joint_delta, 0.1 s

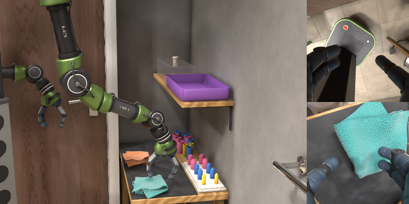R joints 32 2 64 -19 -39 -147, 395 -437 803, -11 12 -99, -58 80 16, 62, tips 0 -40 146, 12 39 146, -12 39 147. L joints -34 -32 117 23 -52 142, 258 60 955, 0 0 -100, 45 -89 0, 56, tips 0 37 145, 12 -36 147, -12 -36 146. Torso joints 838. Base. Camera -812 -1319 1480, 77 59 -24, 61 -79 0

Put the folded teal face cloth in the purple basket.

R517518469564525397501t500499500i500499500m500499500 Li500499500m500500500
